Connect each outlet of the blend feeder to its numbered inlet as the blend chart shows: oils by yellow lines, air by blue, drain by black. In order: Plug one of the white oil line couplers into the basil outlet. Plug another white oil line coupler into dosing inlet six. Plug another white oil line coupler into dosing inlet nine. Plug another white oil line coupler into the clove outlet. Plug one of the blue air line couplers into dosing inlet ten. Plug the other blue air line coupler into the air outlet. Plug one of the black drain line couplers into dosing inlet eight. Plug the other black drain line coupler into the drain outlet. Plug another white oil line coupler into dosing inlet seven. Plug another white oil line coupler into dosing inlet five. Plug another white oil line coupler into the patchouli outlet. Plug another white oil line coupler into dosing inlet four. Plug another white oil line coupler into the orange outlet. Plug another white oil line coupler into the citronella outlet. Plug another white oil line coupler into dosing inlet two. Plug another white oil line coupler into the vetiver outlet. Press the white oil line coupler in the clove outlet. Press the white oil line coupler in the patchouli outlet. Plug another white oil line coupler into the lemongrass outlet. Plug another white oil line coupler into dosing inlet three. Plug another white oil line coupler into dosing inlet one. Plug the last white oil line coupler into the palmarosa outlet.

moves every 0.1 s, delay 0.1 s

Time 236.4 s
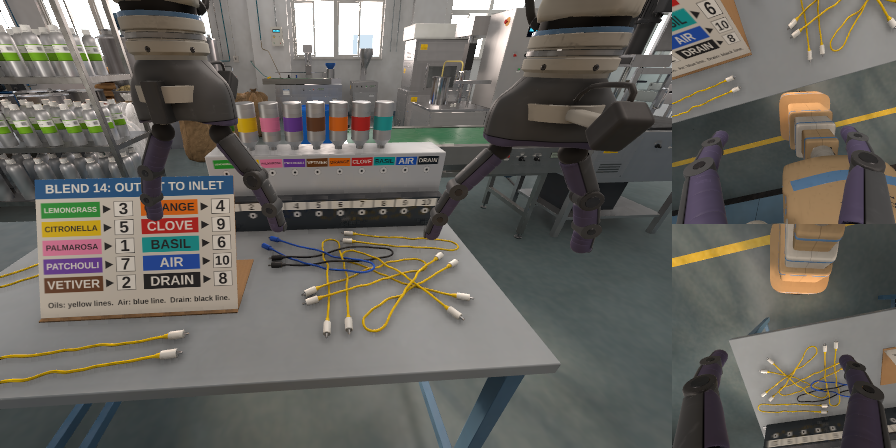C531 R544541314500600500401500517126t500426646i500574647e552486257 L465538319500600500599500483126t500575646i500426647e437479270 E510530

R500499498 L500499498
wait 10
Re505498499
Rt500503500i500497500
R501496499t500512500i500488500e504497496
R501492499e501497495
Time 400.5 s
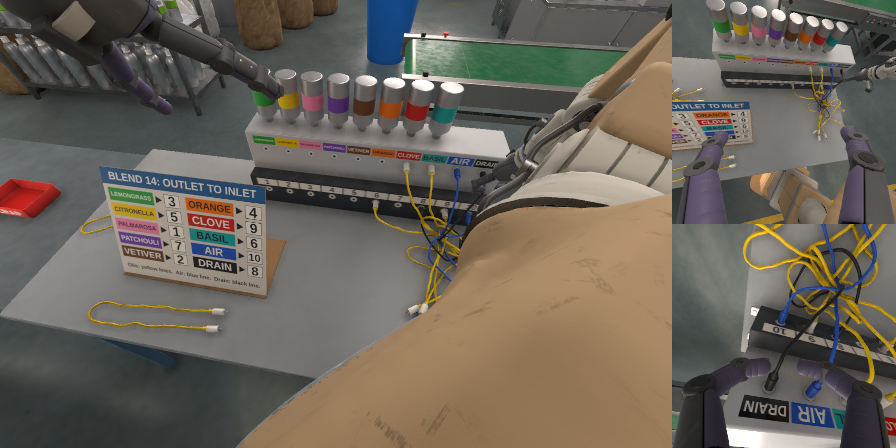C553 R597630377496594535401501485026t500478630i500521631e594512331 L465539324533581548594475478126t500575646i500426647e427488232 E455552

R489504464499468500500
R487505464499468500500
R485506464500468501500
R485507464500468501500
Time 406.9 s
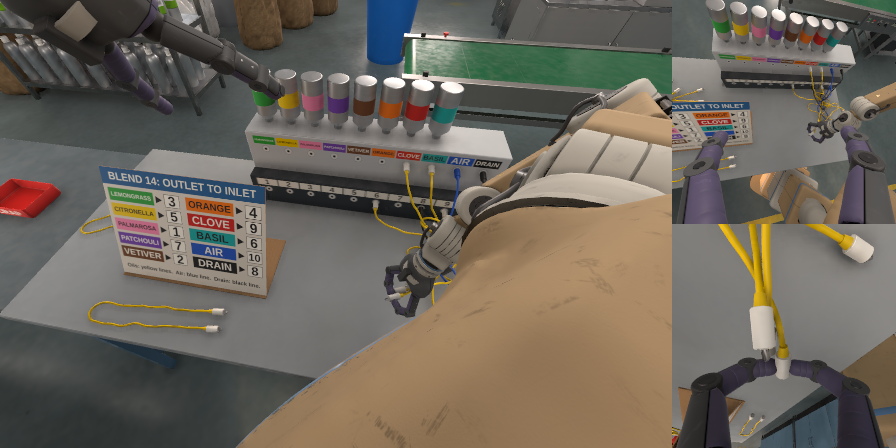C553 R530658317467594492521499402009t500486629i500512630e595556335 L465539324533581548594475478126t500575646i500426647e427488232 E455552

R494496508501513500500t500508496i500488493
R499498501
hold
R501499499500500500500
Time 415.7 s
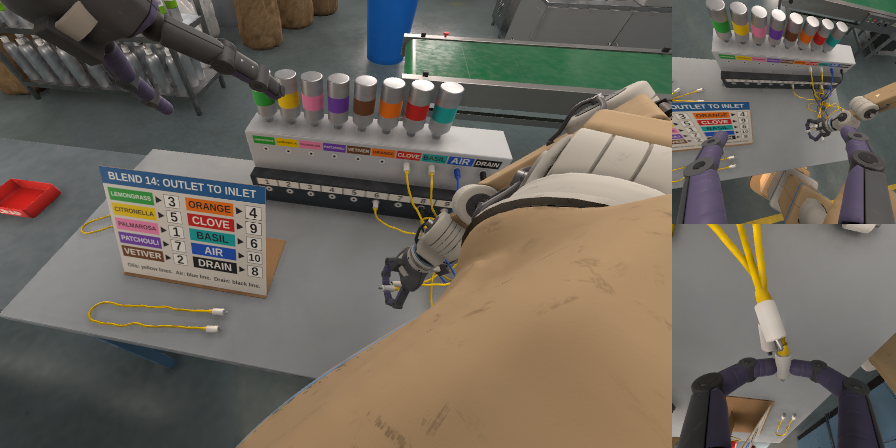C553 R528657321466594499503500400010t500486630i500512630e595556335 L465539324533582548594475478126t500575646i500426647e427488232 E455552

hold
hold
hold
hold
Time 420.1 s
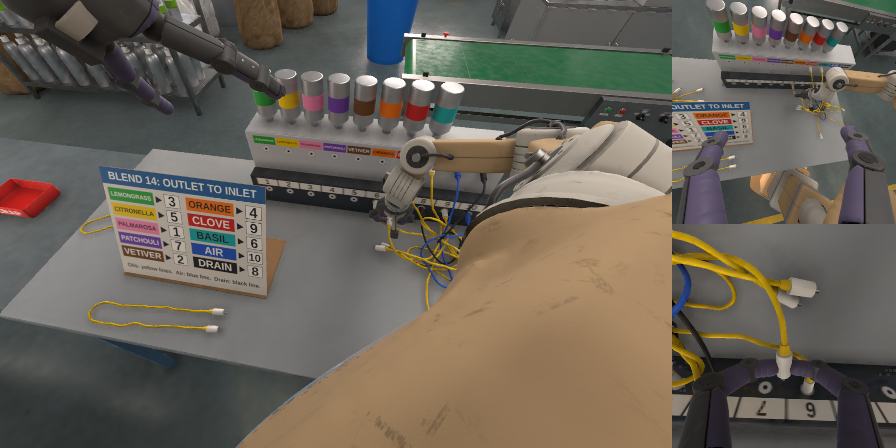C553 R539661378506594532401500517008t500487629i500512630e582571338 L465539324533581548594475478126t500575646i500426647e427488232 E455552

R523513525
R509503509i500471478
R501498500t500517489i500472479
Rt500514492i500477485
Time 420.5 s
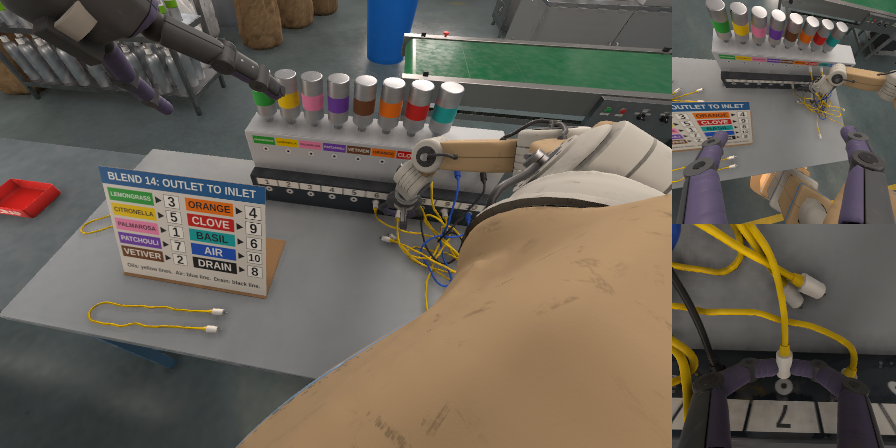C553 R546666387506594533402500517008t500487629i500512630e582571338 L465539323533581548594475478126t500575646i500426647e427488231 E455552

Rt500510494i500482489
Rt500509496i500484491
hold
hold
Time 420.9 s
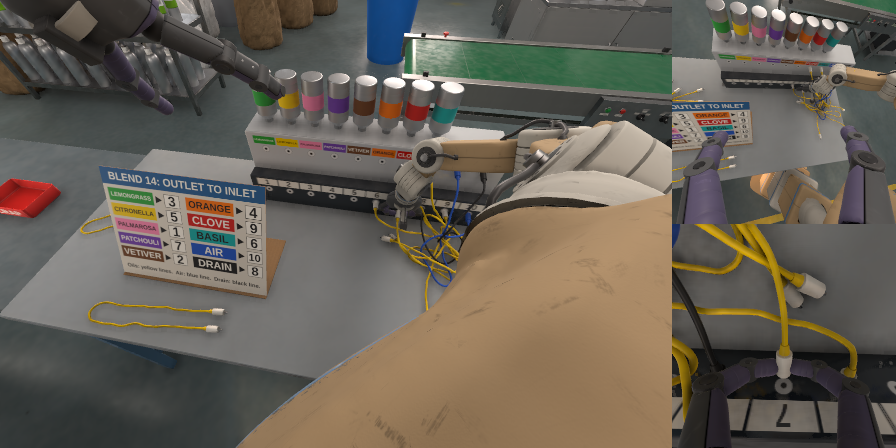C553 R546666387506594533401500517009t500487629i500512631e583571338 L465539324533582548594475478126t500575646i500426647e427488232 E455552

hold
hold
hold
R501497500497500501500
R501496505491500502500
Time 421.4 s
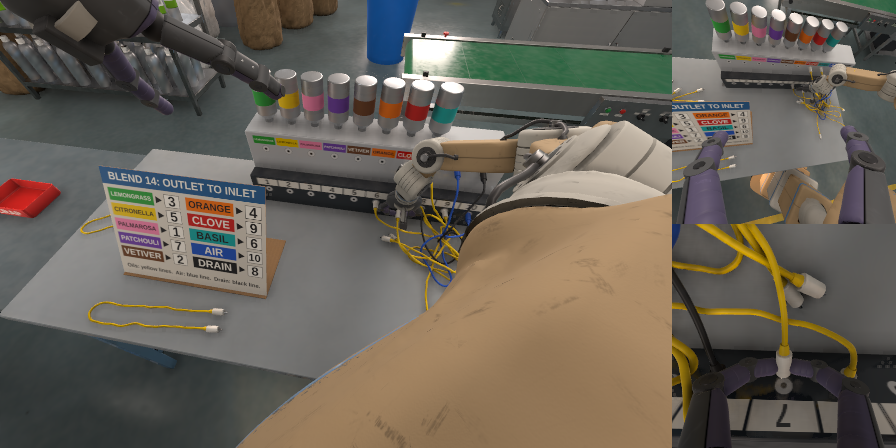C553 R546666387506594533401500517009t500486630i500512631e583571338 L465539324533581548594475478126t500575646i500426647e427488232 E455552

R500495507489500502500
R499496506t500512493i500481488
R500497504t500513492i500478486
R501497504t500515490i500476483
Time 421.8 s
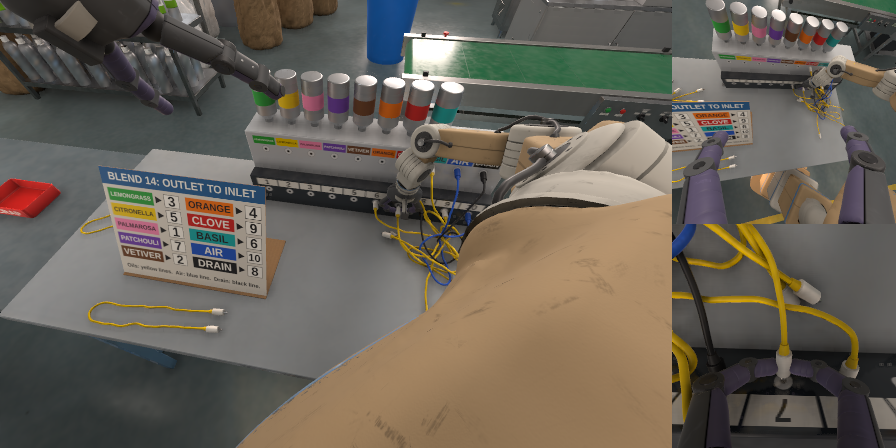C553 R546665390504597523402500517009t500487630i500512631e579571340 L465539324533582548594475478126t500575646i500426647e427488232 E455552

R501497503t500517489i500474480
R501497504t500518488i500471478
R501497505t500519487i500470476
R501497505
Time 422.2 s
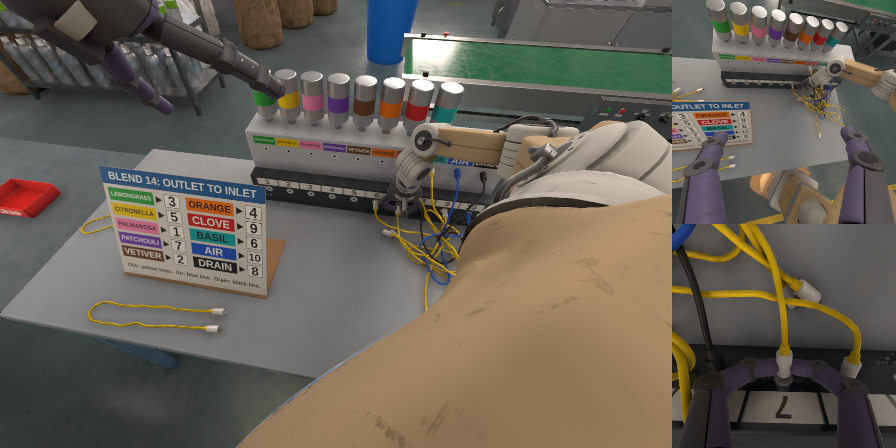C553 R547665391504597523401500517008t500487629i500512631e578571341 L465539324533581548594475478126t500575646i500426647e427488232 E455552

R501497506
R501497506500500500500
hold
hold
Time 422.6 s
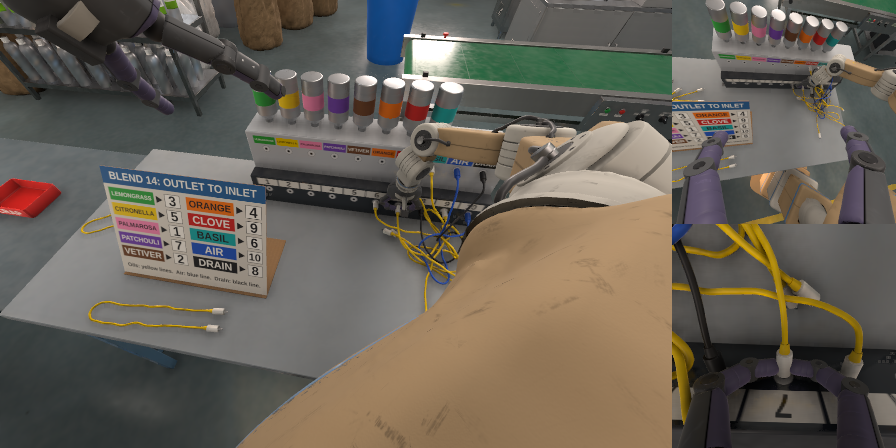C553 R547665393504597523401500517008t500487629i500512631e577572341 L465539324533581548594475478126t500575646i500426647e427488233 E455552

hold
R500496501497501501500
R499495498495502501500
R499496498495501501500
R500496499
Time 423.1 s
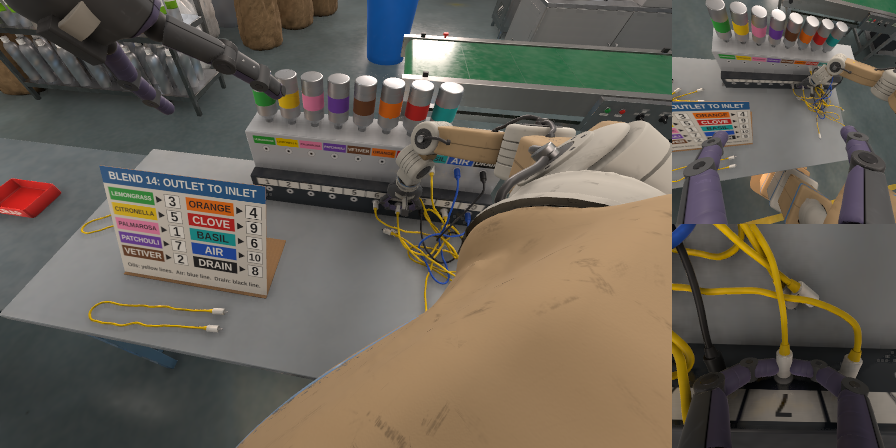C553 R546665392503598521402499518008t500487629i500512631e577572341 L465539324533582548594475478126t500575646i500426647e428488233 E455552

R500496501
R501496503
R501496505
R501496506
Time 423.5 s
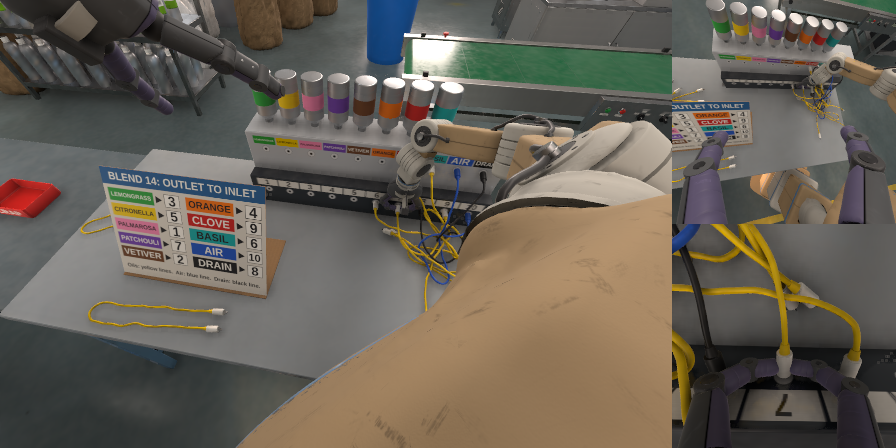C553 R546665392503598519402499518008t500487629i500512631e576572342 L465539324533581548594475478126t500575646i500426647e427488232 E455552

R501496508
R502497509
R502496509
R501496508
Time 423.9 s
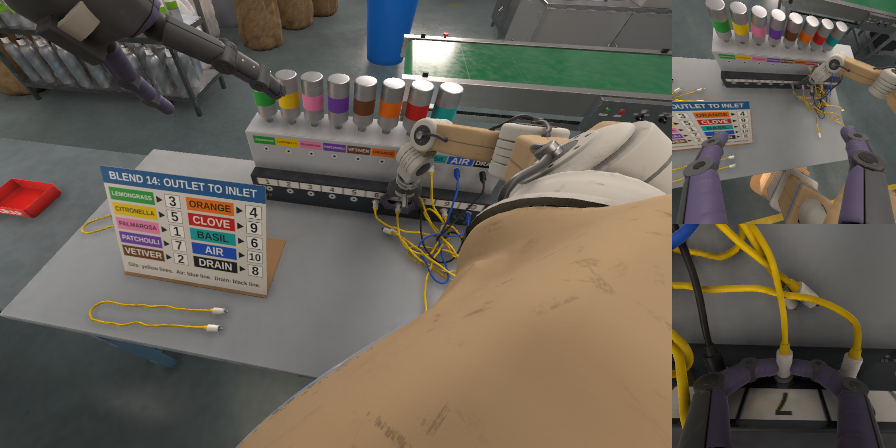C553 R547665394503598519402499517008t500487629i500512631e575572343 L465539324533581548594475478126t500575646i500426647e428488233 E455552

hold
R501496506
hold
hold
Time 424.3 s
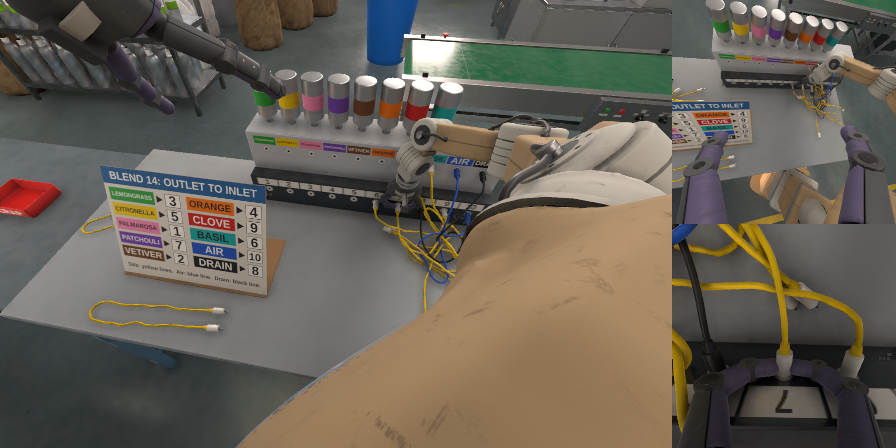C553 R547665394503598520402499517008t500487629i500512631e575572343 L465539324533581548594475478126t500575646i500426647e428488233 E455552

hold
R500499499500500500500
hold
hold
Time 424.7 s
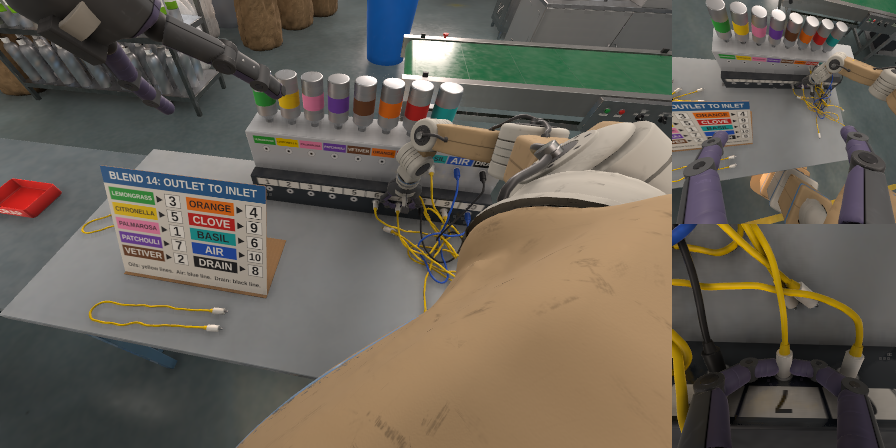C553 R547665394503598521402499517008t500487629i500512631e576572342 L465539324533581548594475478126t500575646i500426647e428488233 E455552

R500498500
R500498498500500500500
hold
hold
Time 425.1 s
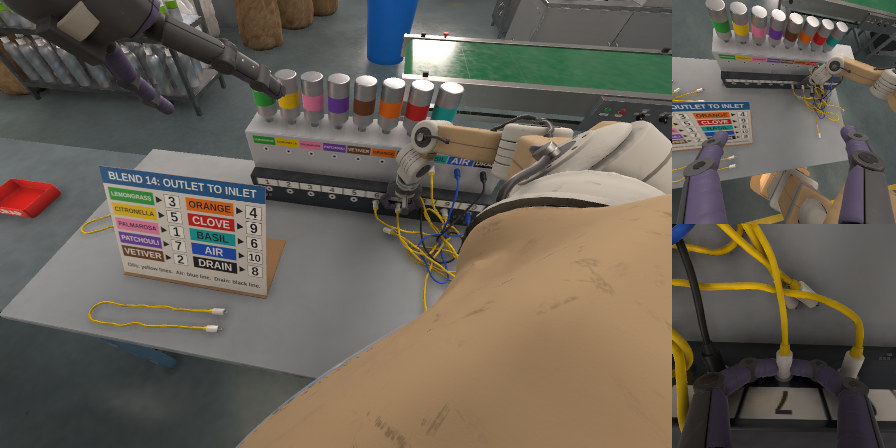C553 R547665393503597522402499517008t500487629i500512631e577572341 L465539324533581548594475478126t500575646i500426647e427488232 E455552

hold
hold
R500498498500500500500
hold
hold
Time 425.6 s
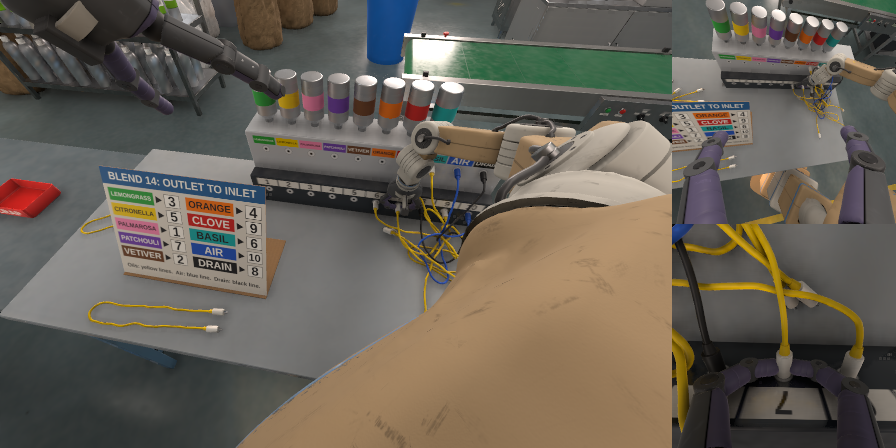C553 R547665393503597523402499517008t500487629i500512631e577572341 L465539324533581548594475478126t500575646i500426647e427488232 E455552

hold
Rt500518488i500472479
Rt500510493i500481487
Rt500500499i500497497
Rt500494501i500505500
Rt500494501i500506500
Rt500495501i500506500
